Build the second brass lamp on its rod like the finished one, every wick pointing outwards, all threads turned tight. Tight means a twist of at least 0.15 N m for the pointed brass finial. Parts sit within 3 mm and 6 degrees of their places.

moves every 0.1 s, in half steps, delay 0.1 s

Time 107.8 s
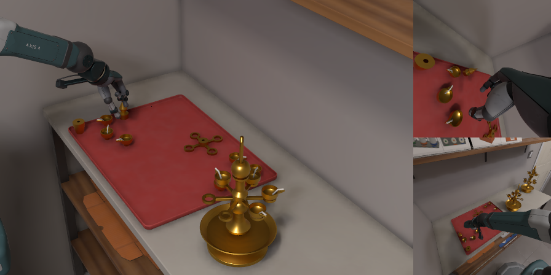C533 R441709603532595493521500598028t515517624i515577625m506543574e375620513

R433532572499474496500
R452534552500482498500
R470528532500490498500
hold
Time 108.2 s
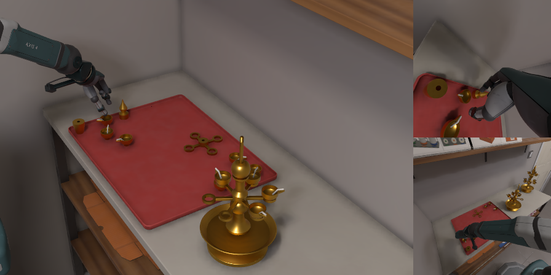C533 R429716616536593498505500600028t515517624i515577625m506543574e376622520

hold
hold
hold
hold
R500516500
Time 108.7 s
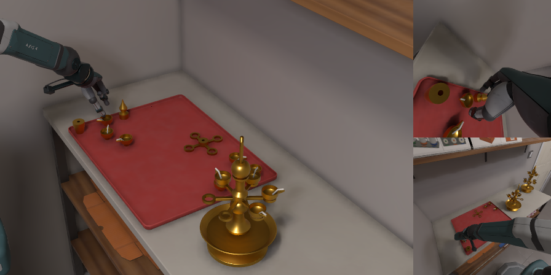C533 R428717617536593499504500600028t515517624i515577625m506543574e376622522

R500530500
R500536500
R500530500
R500522498
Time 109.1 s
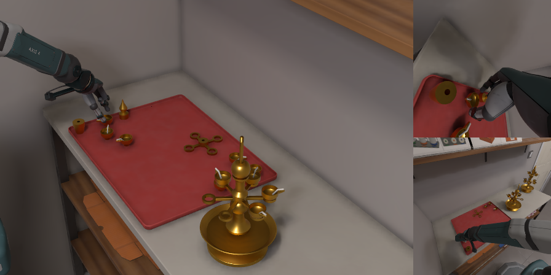C533 R428723617536593499504500600028t515517624i515577625m506543574e378623524

R500516500
hold
hold
Rt500506500i500494500
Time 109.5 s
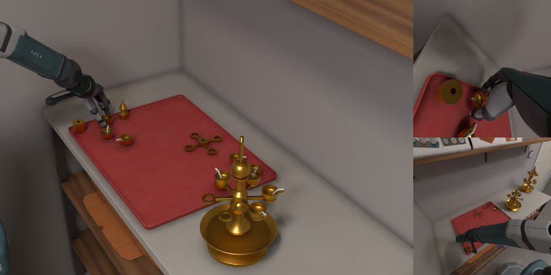C533 R428726617536593499504500600028t515517624i515577625m506543574e378624526

Rt500512500i500488500
Ri500488500
Rt500504499i500496499
Rt500506498i501494498m500500497
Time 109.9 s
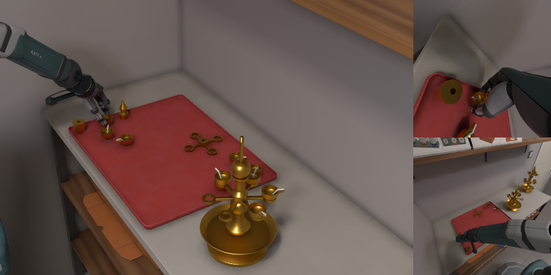C533 R428726617536593499504500600018t515523625i515570626m506543574e378624526

Rt500508498i501492498
Rt500510498i501491498m500500497
R500494498m500500497
R500486498t501509498m500500497
R504468493500502500500m500500497
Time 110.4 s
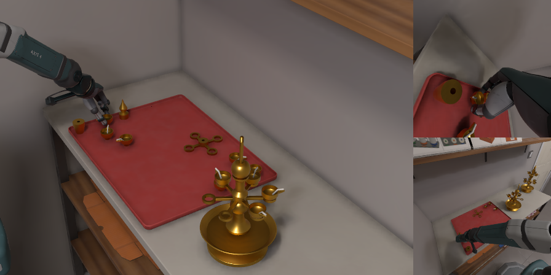C533 R428725617536593499504500600017t515524624i515570625m506543570e378624525

R511452482500504500500
R525442457500510500500m500500497
R539444431500516502500
R550454415500520500500
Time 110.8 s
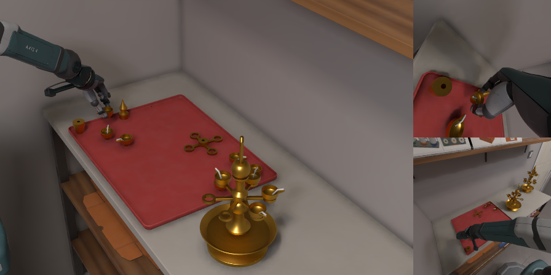C533 R432715611536593497509500600017t516525624i515570625m506543567e375620516

R555466409500522500500m500501497
R559472403498524500500
R561476402498524500500
R563478402498526500500
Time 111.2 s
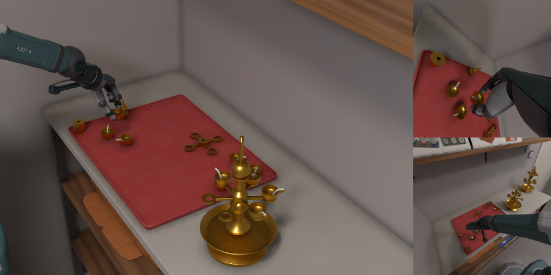C533 R441708594534594493523499597017t516525624i515570625m506544564e371618507

R564480400498526500500
R564480400500528500500
R564480398500528500500
R564480398498528500500
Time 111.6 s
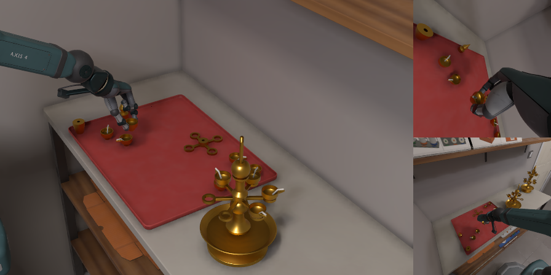C533 R453703574532594486541499591017t516525624i515570625m506544563e367617500

R564478398498528500500
R564478398498528500500
R565478396498528500500
R563480396498528500500
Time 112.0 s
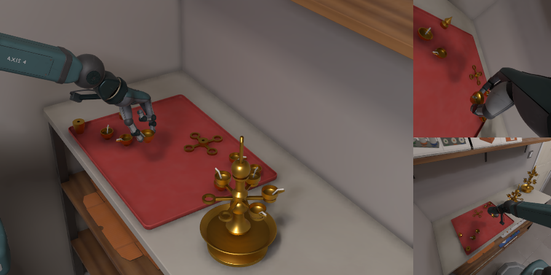C533 R466699554528594480559499581017t516525624i515570625m506544563e365617498

R563478396500528500500
R563478396500528500500
R562480398499526498500
R563480396499526498500
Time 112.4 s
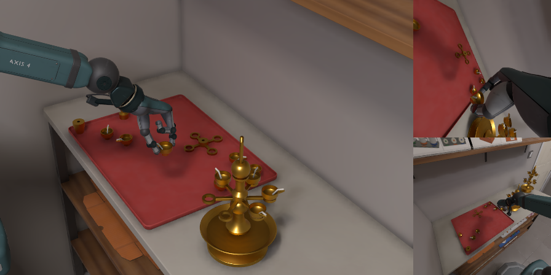C533 R478694533523594475574500567017t516525624i515570625m506544563e367617498

R563478396498526500500
R562476398500524500500
R562478398500524500500
R559484401498522500500
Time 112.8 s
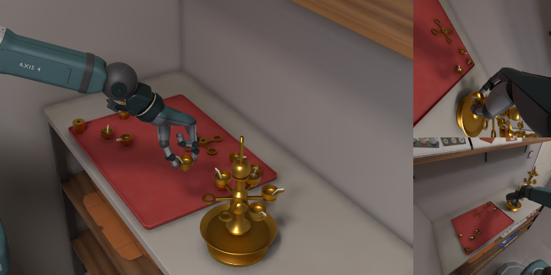C533 R491689513518594471585500553017t516525624i515570625m506544563e373618498

R553494410498518500500
R537512435499512498500
R522526460499508498500
R509520480
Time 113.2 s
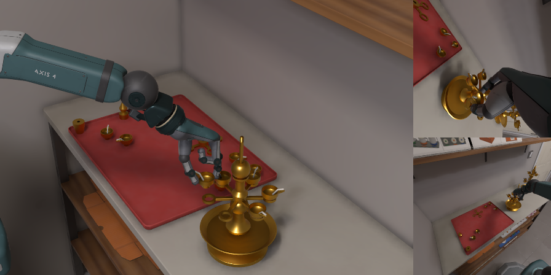C533 R501688496515594469591500541017t516525624i515570625m506544563e382619497

hold
hold
R500500500t499508498i501491498m500501499
hold
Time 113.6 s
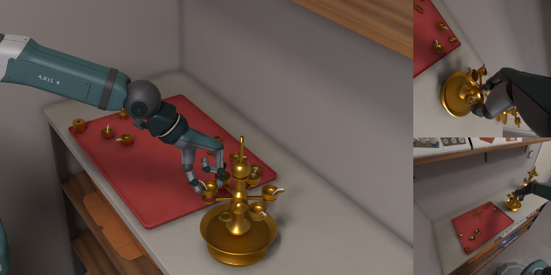C533 R502691493515594468592499540017t516525624i515570625m506544563e384620497

R500504500
R498508500
R498512500
R500512500
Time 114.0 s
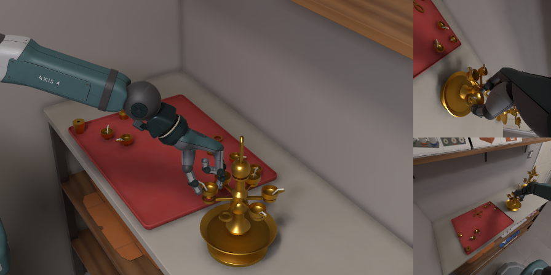C533 R502692493515594468592499540018t515524624i515569625m506545562e384620497

R500512502
R499510504498498500500
R501506513498496500500
R503502523500496500500
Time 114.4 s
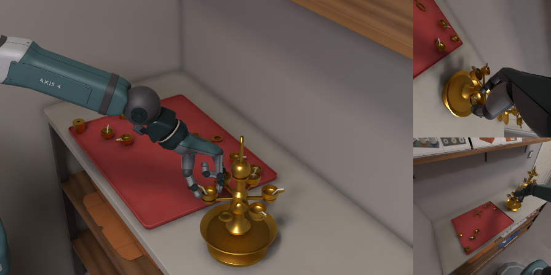C533 R502694493515594468591499541018t515524624i515569625m506545562e384620497

R505500530500494500500
R507500531500494500500
R509500529500494500500t501509498
R510500525
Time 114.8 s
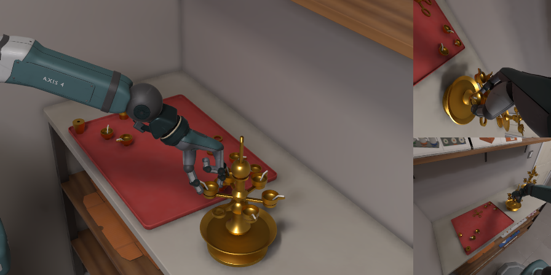C533 R503695499516593468590499544018t514524624i515569625m506545562e385620498

R506500516500498498500
R502500507
hold
hold
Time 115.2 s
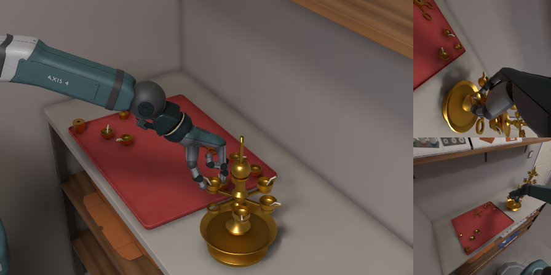C533 R504695502518593469589499546018t515524624i515569625m506545562e386621498

Rt501507499i501493499
Rt500502500i500498500
Rt500499500i500501500
Rt500497500i500503500
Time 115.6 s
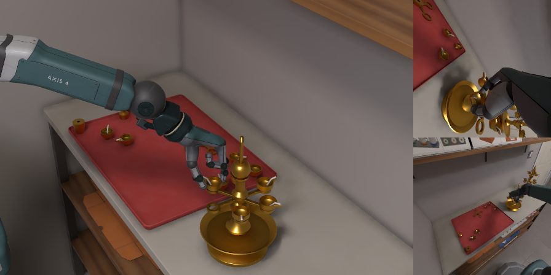C533 R504695502518593469589498546019t515524624i515570625m506545562e386621498

Rt500495500i500505500
hold
Ri500503500m500499502
Rm500499506
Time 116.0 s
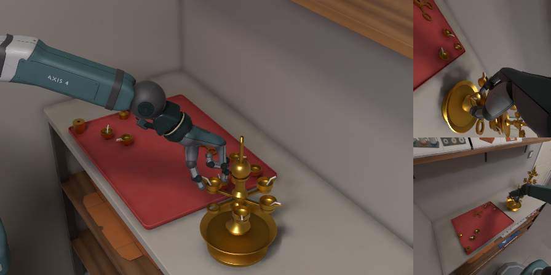C533 R504695502518593469589498546025t515519624i515574625m506545562e386621498

Rt500499500i500501500
Rm500500506
R500496500m500500506
R503478503502500500500
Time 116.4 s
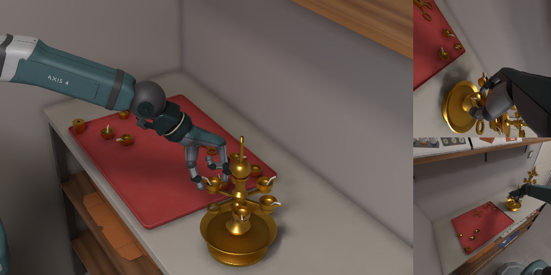C533 R504695502518593469589498546027t515518624i515576625m506544568e386621498

R510458509504504501500t500499500i500501500m500499504
R526456521510508500500
R540468530518514502500m500500501
R546486540522520503500
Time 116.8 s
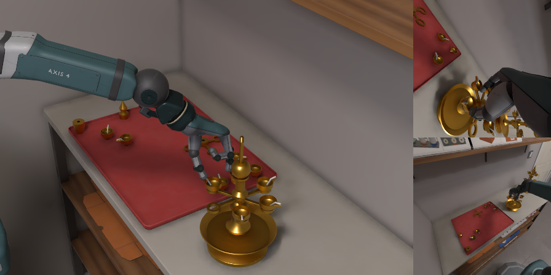C533 R507688505516595472590497543027t515518624i515576625m506543574e387621499

R542500545526522502500
R538514555529524501500
R533524560529524501500
R531536565528522503500
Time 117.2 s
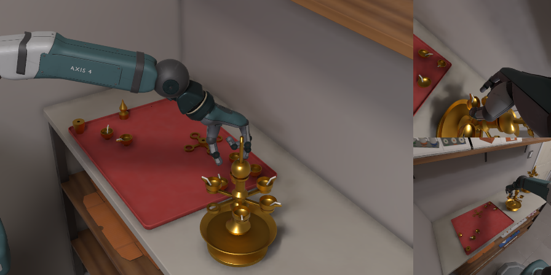C533 R516687515511599488596493527028t515517624i515577625m506544574e397624501

R530544571528522503500
R529554575530522505500
R528554577530522505500
R528554577530522505500
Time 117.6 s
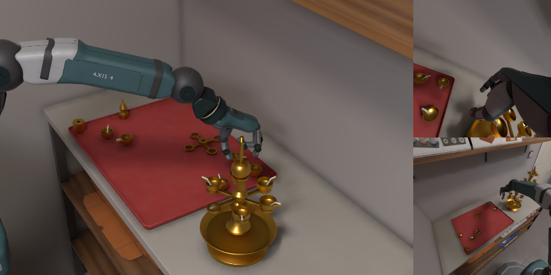C533 R522696530507599508599492509028t515517624i515577625m506544574e405629505

R529554575528522505500
R529556575528520505500
R529554573526520504500
R522550555517514504500
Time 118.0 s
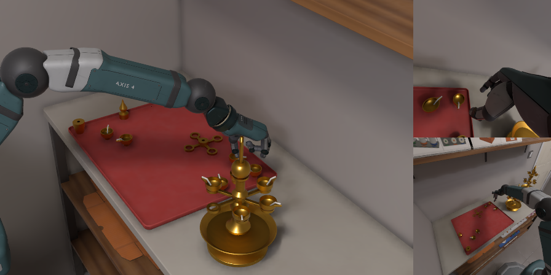C533 R529708547506596527600497492028t515517624i515577625m506544574e414636510

R511542531510506502500
R505524514
hold
hold
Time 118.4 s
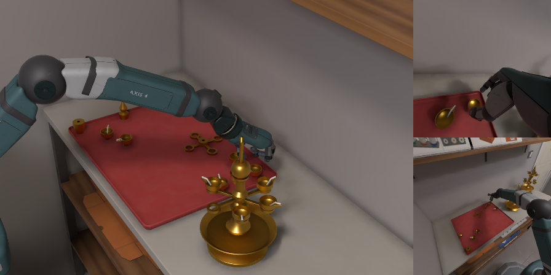C533 R532717555505593535599500485028t515517624i515577625m506544574e420641514

hold
hold
R500516498
R500530498
R500536500
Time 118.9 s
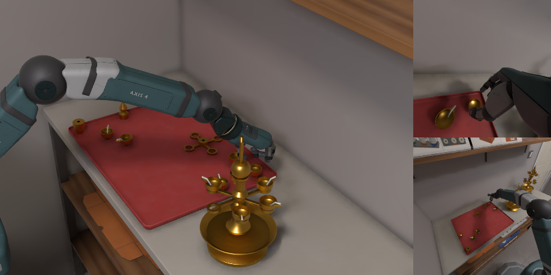C533 R532718555506593535599500485028t515517624i515577625m506544574e420641514

R500530500
R500522500
R500514500
R500506500
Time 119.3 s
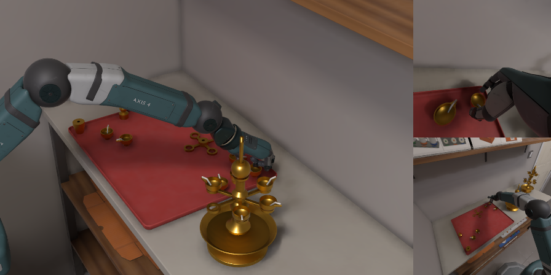C533 R532724555506593535599500485028t515517624i515577625m506544574e422643515

R500502500
Rt501506500i500494500
Rt501503500i500495500
Rt501505499i501495499m500500499
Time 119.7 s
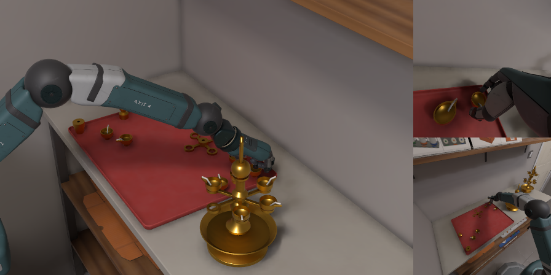C533 R532725555506593535599500485027t515518624i515576626m506544574e422643515

Rt500503500i500495500m500500501
Rt500508500m500500501
Rt500504501i500500501
Rt500501500i500498499m500500499
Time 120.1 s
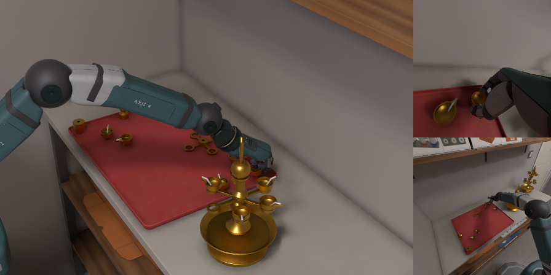C533 R532725555506593535599500485019t515523624i515570626m506543574e422643515

Rt500503499i501493498m500500497
Rt500505498i501491497
R498496500t501509498i501490498m500500497
R499486498m500500497
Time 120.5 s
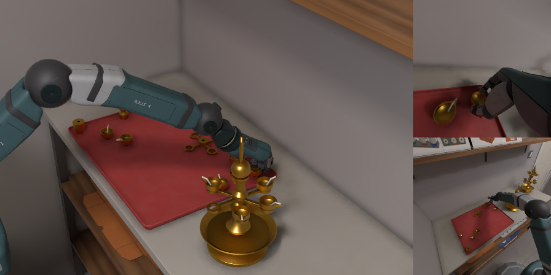C533 R532725555506593535599500485018t515523624i516569625m506544572e422643515

R495468495500502500500m500500497
R489450487m500500497
R475434469500504500500t500509498m500500497
R460426453502508500500
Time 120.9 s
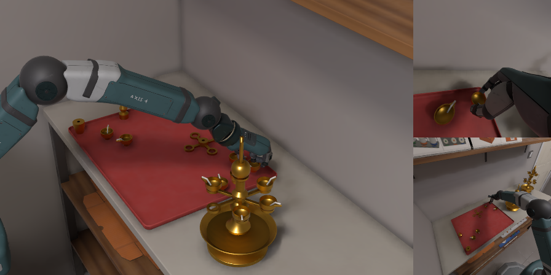C533 R531719554506593535599500484018t516523624i516568625m506544569e419640514

R451428441502510500500m500500497
R446432435500510502500
R447436431500510502500m500500497
R447438429500512502500
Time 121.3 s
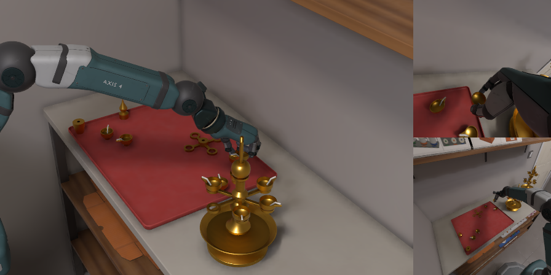C533 R521704542508593536598500478018t515523624i516569625m506544565e406629507

R450440426500512500500
R451442424500514500500m500501499
R452446418501516502500
R455450413501518502500
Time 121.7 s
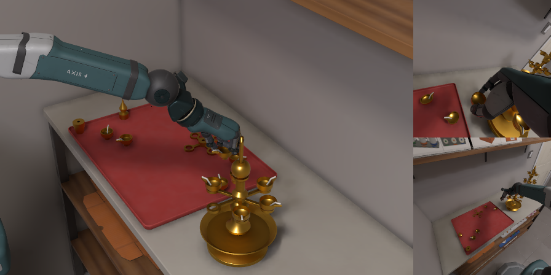C533 R510691527512593536595500469018t515523624i516569625m506544563e391622501

R461460406500518502500
R467470401500520502500
R478486396501522502500
R493500393502524500500
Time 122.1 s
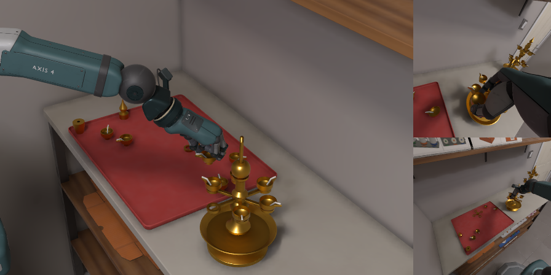C533 R502682508516592535590501456018t515523624i516569625m506545563e379619497

R512518402502522500500
R522532417500518500500
R520540443500510500500
R510540469
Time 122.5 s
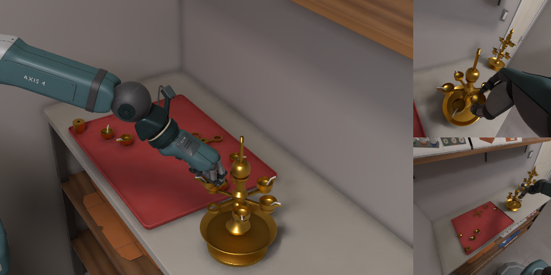C533 R503685489521592533582502443018t515523624i516569625m506545563e381619495

R503526486500502500500
R501510494
hold
hold
